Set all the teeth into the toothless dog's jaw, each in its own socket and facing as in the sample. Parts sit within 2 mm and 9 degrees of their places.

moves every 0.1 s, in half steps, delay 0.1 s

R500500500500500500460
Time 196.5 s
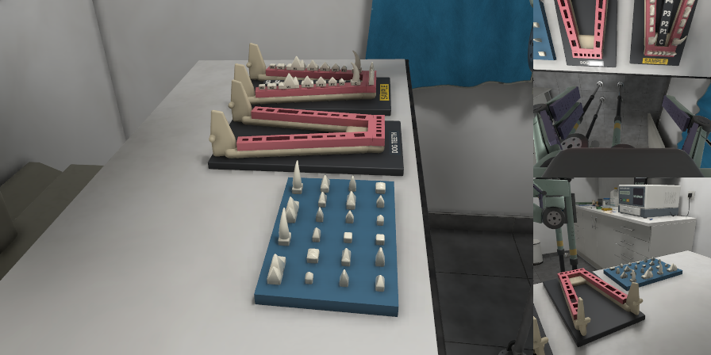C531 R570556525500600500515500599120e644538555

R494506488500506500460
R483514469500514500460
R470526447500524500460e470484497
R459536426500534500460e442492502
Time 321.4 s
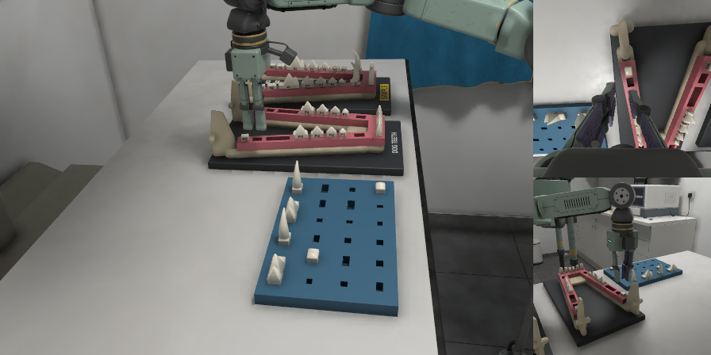C531 R494603479499600500537500593025e566557535

R605508430498584498500
R603516430498582498500
R605520428498582498500
R605526428498582498500
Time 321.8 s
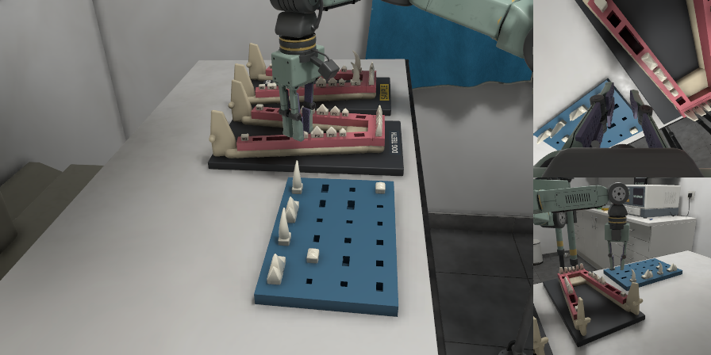C531 R516605465499600500583500556026e570553537

R603532430498582498500
R599536434498578498500e494480488
R584536443498568498500e489486484
R564534457500552498500e485494483
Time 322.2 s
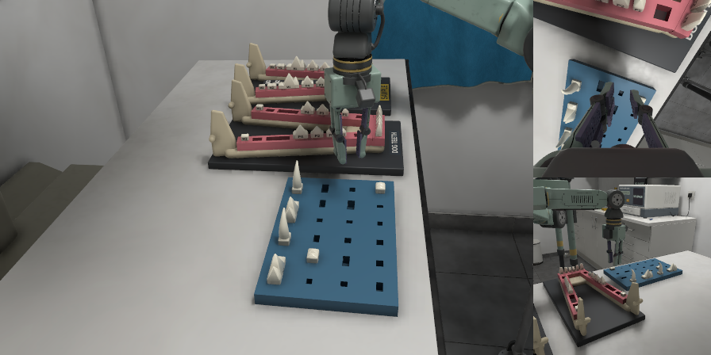C531 R536611451499600500600501504026e569548535

R545534468500536500500e487498487
R525526483498520500500
R508510494
R502502498
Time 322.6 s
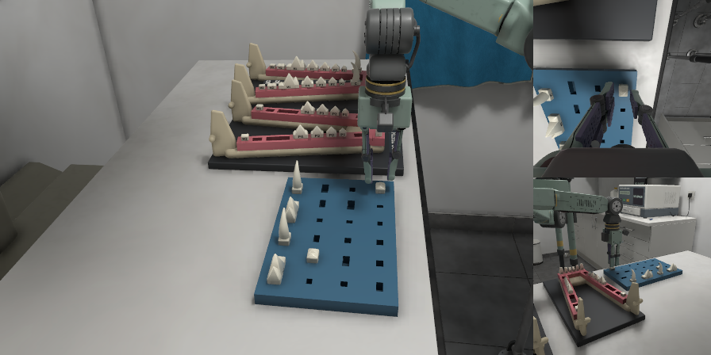C531 R545617446499600500598501481026e567548533

hold
hold
R498512500
R498524500
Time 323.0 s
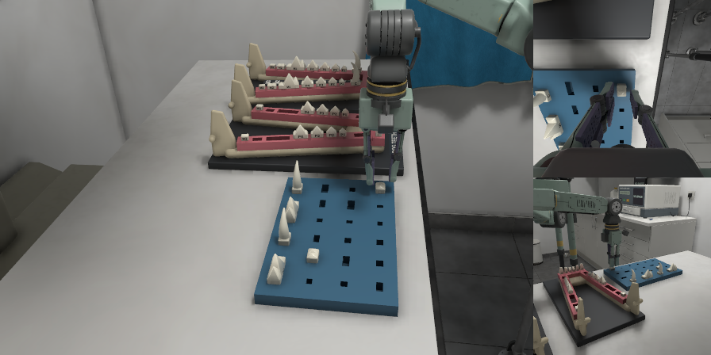C531 R545617445500600500598500481026e567548533

R498528500
R500520500
R500512500
R500506500500500500486
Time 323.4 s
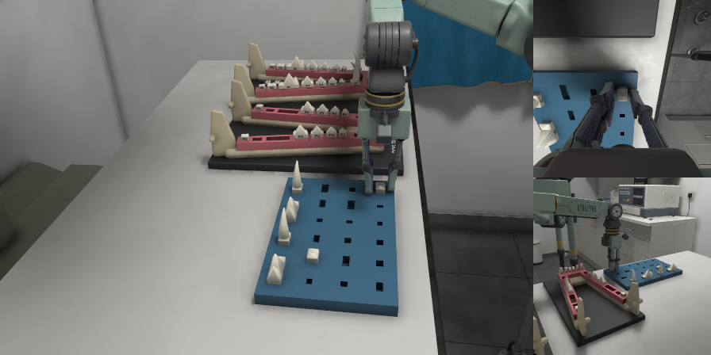C531 R544622445500600500598500481026e566551533

hold
hold
hold
hold
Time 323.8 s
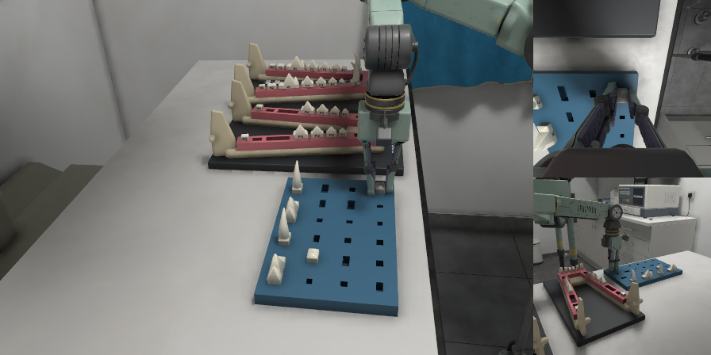C531 R544623445500600500598500481017e566551533

hold
R500498500500500500494
R500484500
R500466500
R498440504500498500500
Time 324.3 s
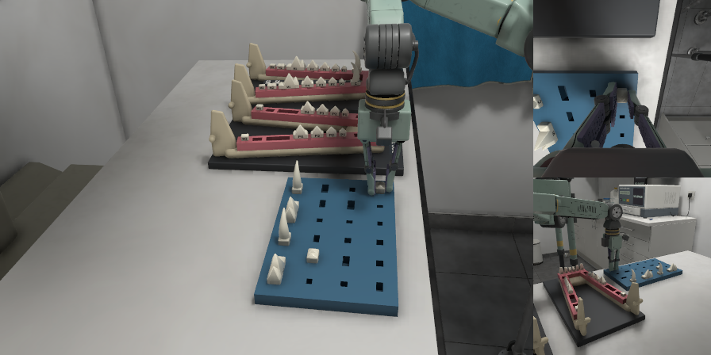C531 R544621445500600500598500481016e567549533

R494422512500494500500
R472430545500476500500
R449450580502456500500
R434468605502446498500
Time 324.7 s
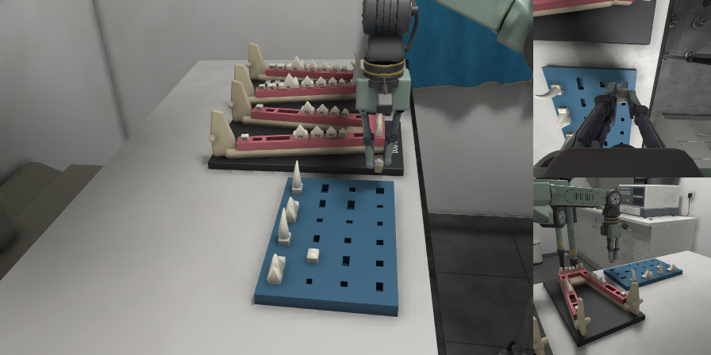C531 R541607451499600500600501492016e573547538

R432478607500444500500
R429484609500442500500
R429488609502442500500
R432490607502442500500
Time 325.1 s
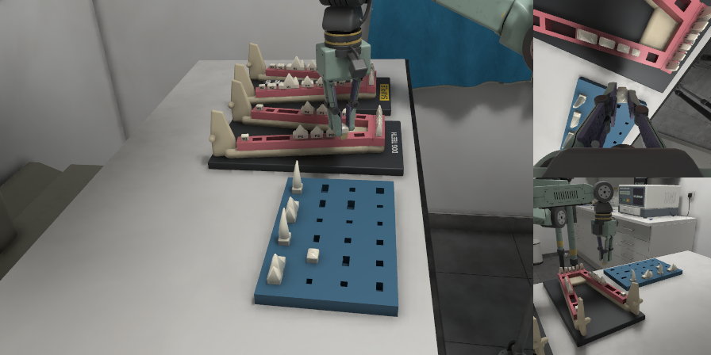C531 R528602471500600499596500528016e580553545

R432492607502442502500e525496515
R431496609502442502500e520488509
R429496611502442502500
R429502609502442502500
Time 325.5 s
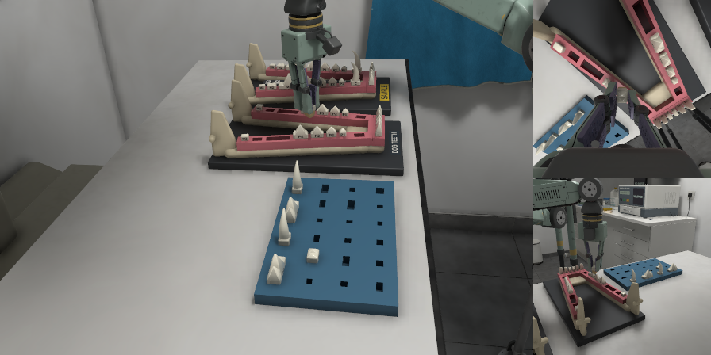C531 R513601496501600499574500568016e584555549

R430508607502444502500
R438514594502450502500
R449518578502458502500
R466524553502470502500
